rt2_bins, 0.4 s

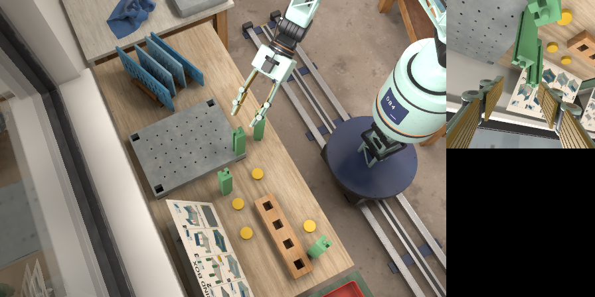R 727 -145 300, 70 36 -62, -47 88 -1, 64. Camera 1059 443 1545, -15 -37 -92, -90 43 -3

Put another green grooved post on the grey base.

0 91 107 116 131 124 181 162
